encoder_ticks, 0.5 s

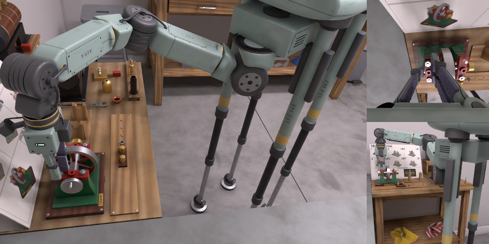R joints 43 111 -91 72 -70 96 66, 823 -60 116, 0 0 -100, -61 -80 0, 13. Torso joints 589. Base. Camera 955 425 666, -56 -51 -65, -73 68 9
2542,3307,1015,2864,1253,3135,2804,13,589,0,0,2048

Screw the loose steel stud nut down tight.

2535,3282,1049,2859,1220,3161,2364,28,589,0,0,2048
